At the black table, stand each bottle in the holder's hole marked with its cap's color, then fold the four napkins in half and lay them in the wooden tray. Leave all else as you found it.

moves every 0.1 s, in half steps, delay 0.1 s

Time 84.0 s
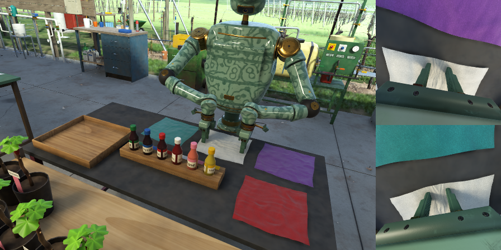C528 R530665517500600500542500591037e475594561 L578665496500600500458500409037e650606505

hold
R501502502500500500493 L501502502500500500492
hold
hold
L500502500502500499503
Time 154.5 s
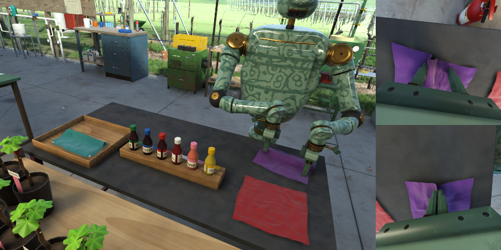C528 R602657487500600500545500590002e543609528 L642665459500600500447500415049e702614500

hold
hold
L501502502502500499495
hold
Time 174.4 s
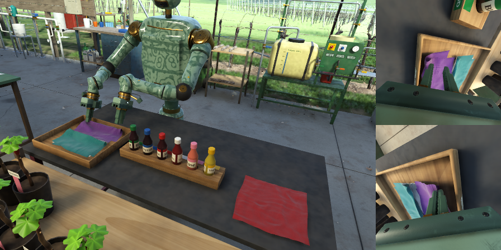C528 R366657537483591461538542582002e371606631 L416645516482590461462457418024e498604533

hold
hold
hold
hold
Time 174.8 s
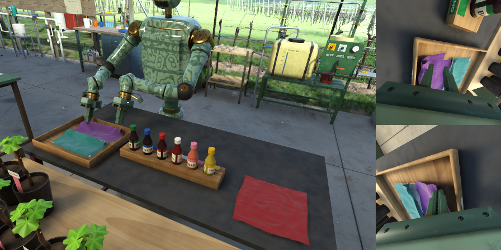C528 R366657537483591461538542582002e372606631 L418644514482591461462458418024e500602531

L499504489500500500492
L497512479
L497520470500500500493
L495528467
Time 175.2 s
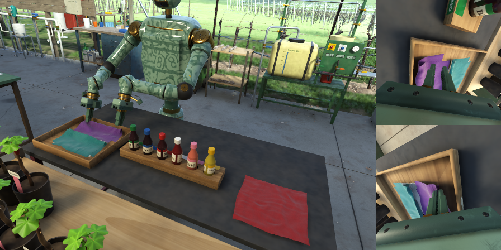C528 R366657537483591461538542582002e371606631 L417646511482591462462458418009e499602530

L495532467500500500497
L493536472
L495538480498500501497
L497534488
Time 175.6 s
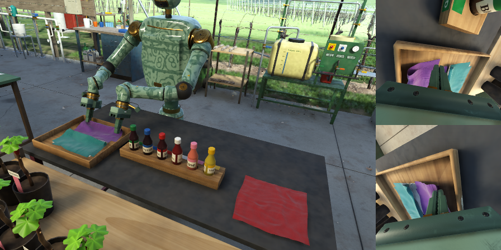C528 R366657537483591462538542582002e371606631 L416654504483591462462458417000e498601530

L498528492
L498520496500502500500
L500516500
L500514500
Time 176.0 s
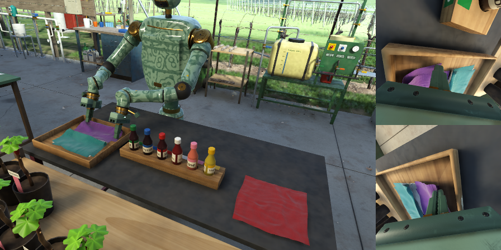C528 R366657537483591462538542582002e371606631 L415660502482591462462458418000e497601531

L500512500
L503508501
L503506501
hold
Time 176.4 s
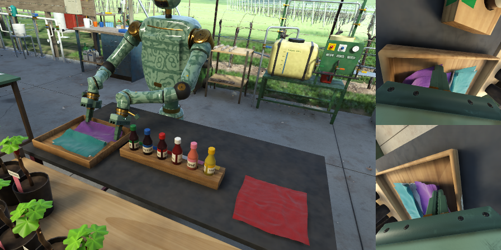C528 R366657537483591461538542582002e371606631 L415662502482590461462457418000e496602532

hold
L499504498
L497504495
L497504493
L497504493
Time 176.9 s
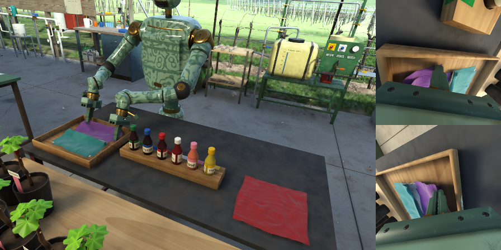C528 R366657537483591461538542582002e372606631 L415662502482591461462457418000e496601532

L497504493
L497504493
L497504493
L497504493
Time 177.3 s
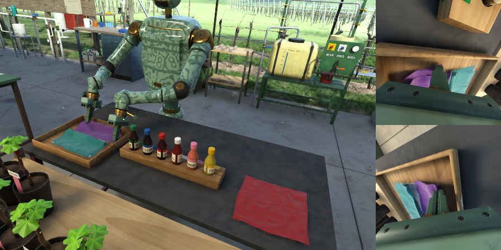C528 R366657537483591461538542582002e372606631 L414662500482591462462458418000e495601532

L497504493
L496504491
L496504491
L497504493
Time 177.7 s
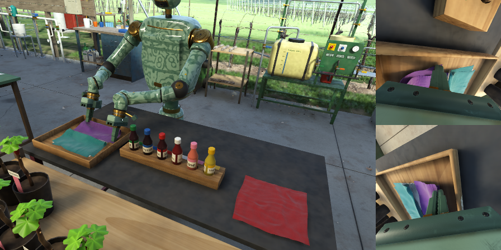C528 R366657537483591461538542582002e371606631 L413662499482591462462458418000e493600532

L497504493
L497504493
L497504493
L497504493
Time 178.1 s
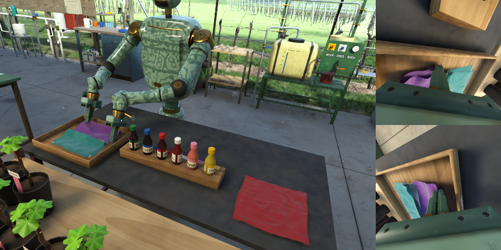C528 R366657537483591461538542582002e371606631 L412662497482591462462458418000e492599532

L496504491
L496504491
L497504493
L497504493
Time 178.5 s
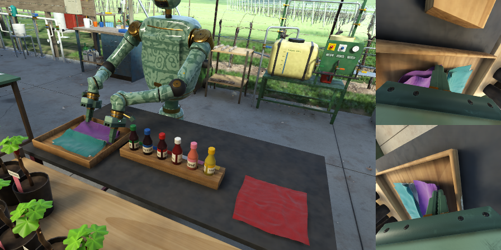C528 R366657537483591461538542582002e371606631 L410662496482591462462458418000e490598532

hold
hold
hold
hold
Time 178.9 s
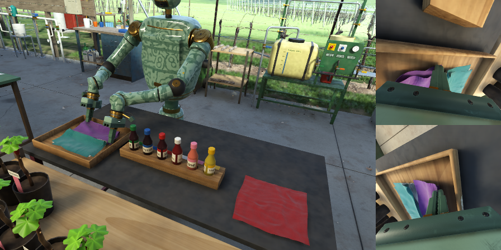C528 R366657537483591461538542582002e371606631 L410662495482591462462458418000e489598532

hold
L504494498
L507482501500500500512
L512458507
L520440515500498500512
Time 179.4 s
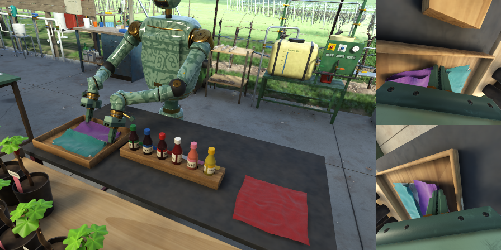C528 R366657537483591462538542582002e371606631 L411659495482591462462458418012e492598530

L524434526
L524438533e530498484
L517462521
L508486507
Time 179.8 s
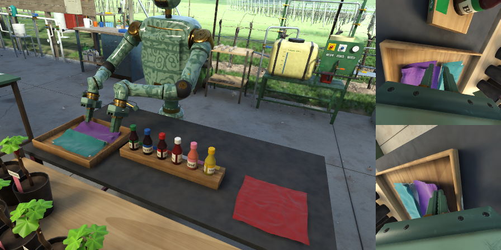C528 R366657537483591461538542582002e371606631 L415647500482590461462457418024e498598527

hold
hold
R501496502500500500516
R501494502
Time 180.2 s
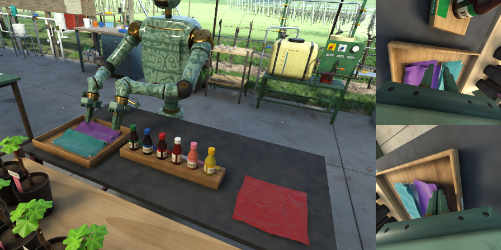C528 R366657537483591462538542582002e371606631 L416645501482591461462458418024e499598527

R500496500
hold
hold
hold
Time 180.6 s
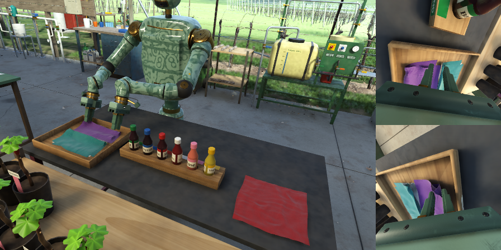C528 R366656537483591462538542582018e371606631 L416645501482591461462458418024e498598527

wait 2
R505476511500500500503
R509454520500500500512
R510440522
R510434522500500500510e488492512
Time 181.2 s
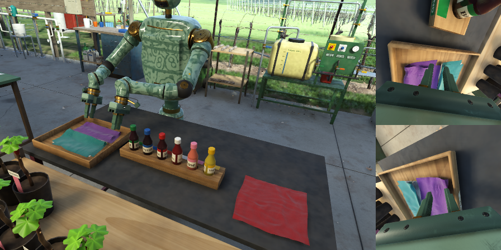C528 R367650540483591461538542582030e370605633 L416645501482591461462458418024e498598527

R504438518 L500500500
R498448514
R495470509
hold
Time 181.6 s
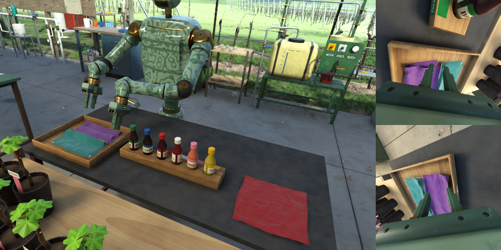C528 R368637544482591461538543582040e366603635 L416645501482591461462458418024e498598527

R500498500
hold
L498504501500500500492
L489526496
L482552491500500500493
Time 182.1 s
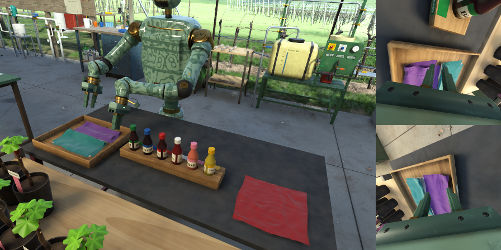C528 R368637544482591461538542582040e366603635 L416645501482591461462458418016e498598527

L481560487
L481556489500502500497
L488540494
L495526498
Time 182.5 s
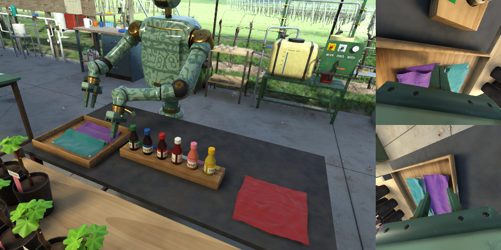C528 R368637544482591461538542582040e366603635 L412658498483591462462458418000e492598531

L498516501
L502510499
L499504498
L498506496
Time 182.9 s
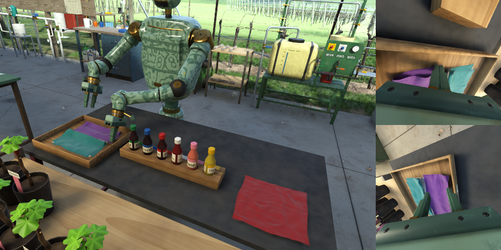C528 R368637544482591461538542582040e366603635 L411661498482591462462458418000e491599532

L497506493
L497504493
L497504493
L497506493
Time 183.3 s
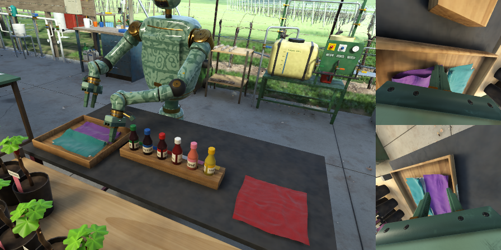C528 R368637544482591461538542582040e366603635 L410661497482591462462458418000e489598532

L497506493
L497504493
L496504491
L496506491
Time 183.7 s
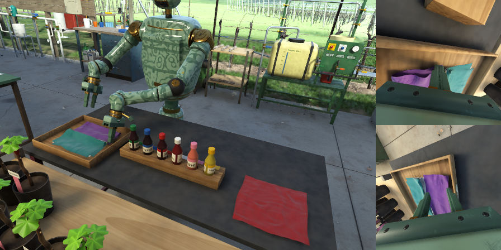C528 R368637544482591461538542582040e366603635 L409661496482591462462458418000e488597532

L497506493
L497504493
L497504493
L497506493
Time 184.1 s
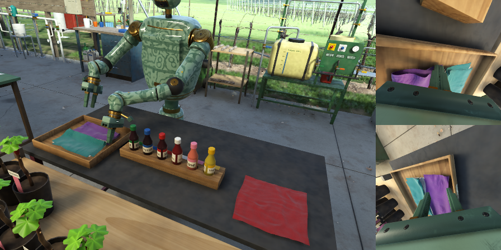C528 R368637544482591461538542582040e366603635 L408661495482591462462458418000e487596532

L497506493
L498504492
hold
hold
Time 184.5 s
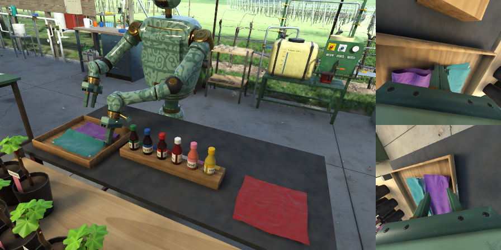C528 R368637544482591461538542582040e366603635 L407661493482591462462458418000e485596533

hold
L504496498
L509482500498498501512
L516458510
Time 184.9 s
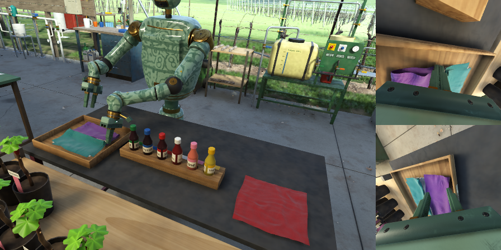C528 R368637544483591461538542582040e366603635 L407661493482591462462458418000e485596532

L523440525500500500528
L528434544
L528436560502500499510e536508487
L526442569
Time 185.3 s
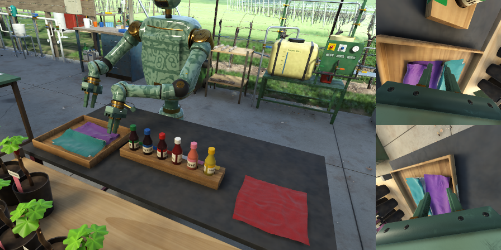C528 R368637544483591461538542582040e366603635 L413646502482590461462457418040e496598528

L522452576
L517464569
L512476558
L505486535
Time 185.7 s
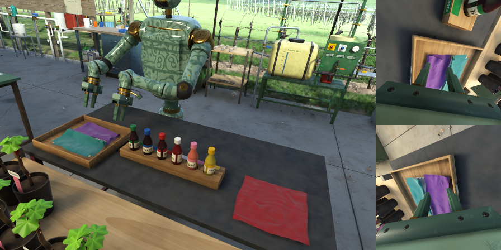C528 R368637544483591461538542582040e366603635 L417638517482590461462457418040e498601530

hold
hold
hold
R519498511502504499495 L515500508502502499496
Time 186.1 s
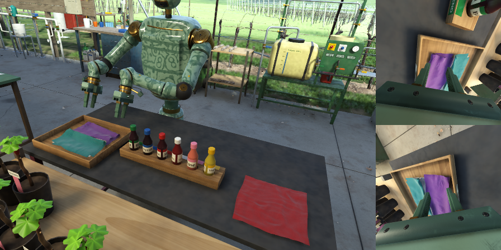C528 R368637544482591461538542582040e366603635 L417637518482591462462458418040e498602531

R541498521502506499500 L530500517504506498492
R562498528504508498492 L547498520504508498492
R578500534505512497500 L560498520504510498492
R584500529505514497492 L569500514505512497492
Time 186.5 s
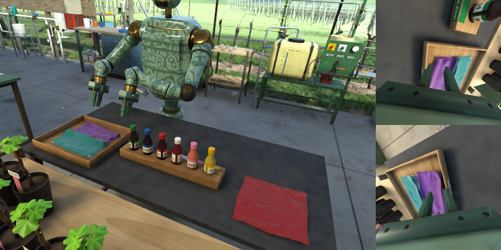C528 R378637548482592464543540581027e368605636 L425637522481592464457460419024e503603530

R587500521505514497500 L570502507505514496492
R588504514505512497493 L568504499505514496493
R588506507504512498500e559532470 L570506494504514498493
R587506501504514498496 L570508489504512498500
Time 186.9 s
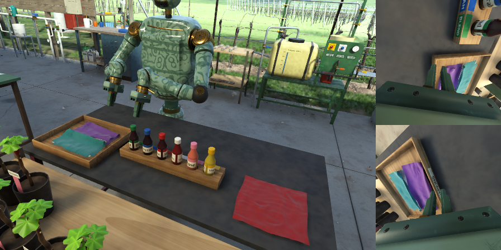C528 R399638553479593470552537577012e380612630 L442638522479593470447463423007e523603527

R585508497504512498500 L569510487503512496497
R577510495502510499497 L561510484501510497500
R568510490502510499500 L551510482502510499500
R555508490502508499500 L539508484502508499500
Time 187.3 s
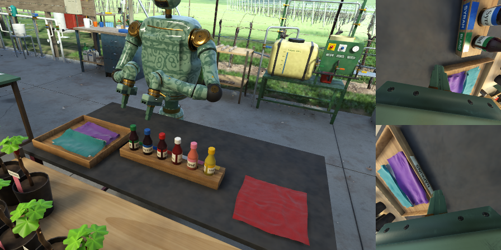C528 R415640552478594473558535573000e391616625 L454640519478594473441465427000e536600526

R538506491502506499500 L528506489502506499500
R520502495 L513502494
hold
hold
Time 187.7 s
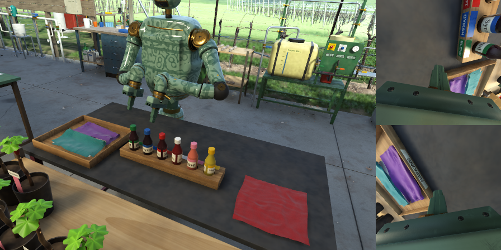C528 R422641550477594474561534571000e399618621 L459641517477594475438466429000e544597526

R498500501
hold
B500502500
B500506501
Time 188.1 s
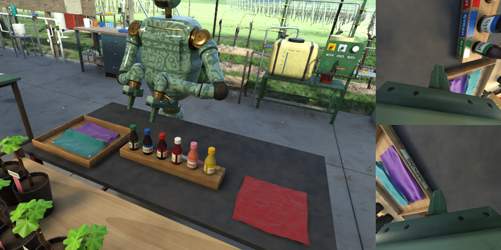C528 R422641550477594474561534571000e399618621 L459641517477594474438466429000e544597526

B499510502
B499514503
L503498501 B499518504
B499521505
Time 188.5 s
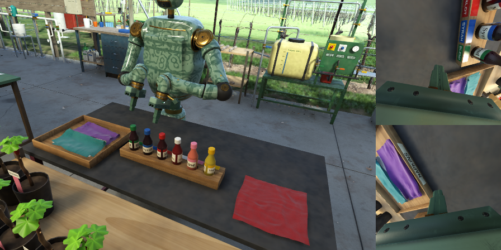C528 R427641547478594474561534572000e403618618 L464641515478594474439466429000e548597524

B499525506
B499529506
B498532507
B498535508
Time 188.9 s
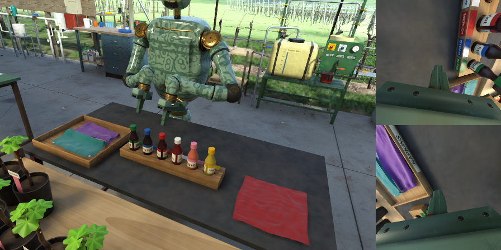C528 R438641540478594474559534573000e412618611 L477641508478594474440466427000e559597520

B498539509
B498541509
B497543510
B497546510
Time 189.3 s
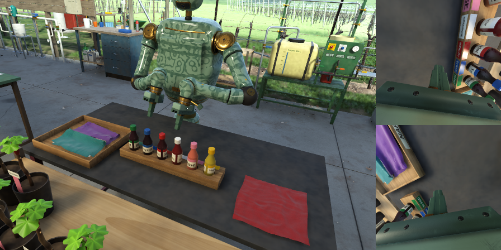C528 R456641530479594473557534574000e427618601 L495641500479594473442466426000e576597514

B497548510
B497550511
B497551512
B497552512
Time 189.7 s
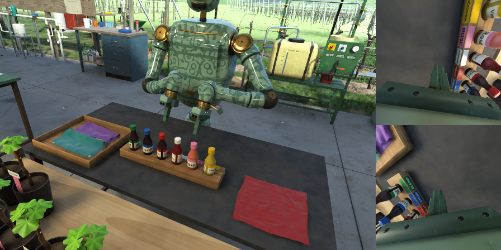C528 R481641518480594472554534577000e452618586 L522641489480594473445466424000e605597505

B497553512
B497554512
B497555512
B497555512
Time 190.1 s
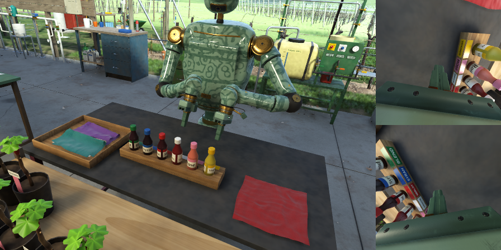C528 R503641507481594472552534578000e469618576 L544641480481594472448466422000e624597500

B497555512
B497555512
B497553512
B497552512
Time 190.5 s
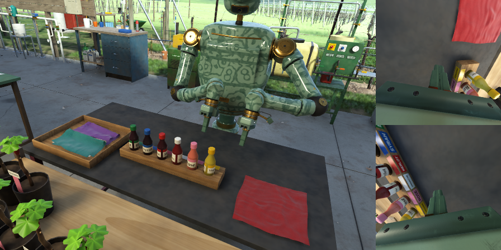C528 R529641496482594471549534580000e492618564 L571641470482594471451466420000e649597493

B497550511
B497549511
B497547511
B498544510
